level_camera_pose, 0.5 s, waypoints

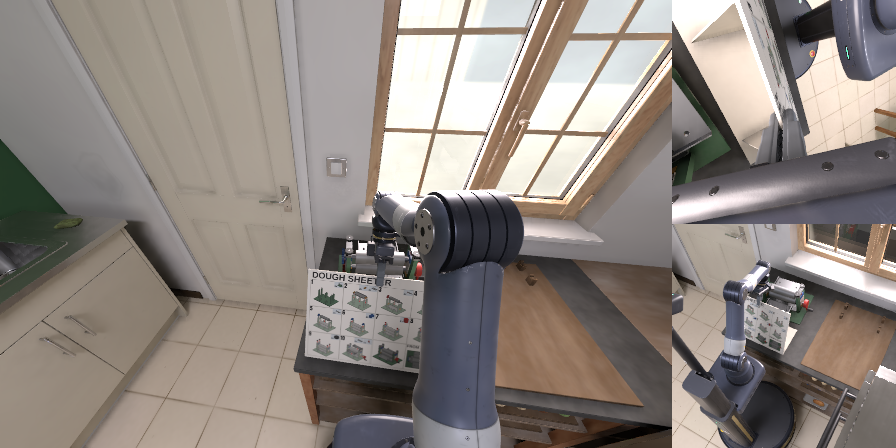R 127 530 412, -6 89 -45, -12 -46 -88, 3. Base. Camera 798, 0 61 79, 100 0 0
R532633353494589455488454412003 B500500500

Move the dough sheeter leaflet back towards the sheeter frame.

R532633353493588454488453412000
